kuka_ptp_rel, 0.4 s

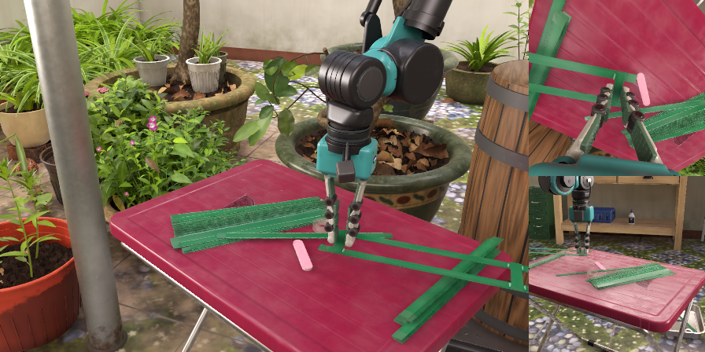R joints -57 59 151 0 90 -34, 577 522 567, 0 0 -100, 100 2 0, 15. Camera 403 1238 1005, 36 -83 -42, -92 -40 -1

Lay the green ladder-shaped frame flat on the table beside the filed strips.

PTP_REL {A1 -1.48, A2 1.55, A3 -2.35, A4 -0.36, A5 0.15, A6 -14.25}
GRIP(11.3)
